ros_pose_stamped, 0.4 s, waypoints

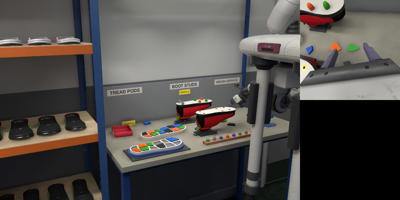R 771 -22 110, 57 42 -71, 61 -79 1, 78. Base. Camera -907 768 597, 96 -15 -23, -16 -99 -2
pose: {position: {x: 0.7715, y: -0.0224, z: 0.1099}, orientation: {x: -0.874, y: -0.298, z: -0.365, w: 0.118}}
gripper: {position: 0.0783}
base: {forward: 0.0000, left: 0.0000, turn_left: 0.000}

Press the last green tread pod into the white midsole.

pose: {position: {x: 0.7905, y: -0.0146, z: 0.0458}, orientation: {x: -0.876, y: -0.291, z: -0.366, w: 0.117}}
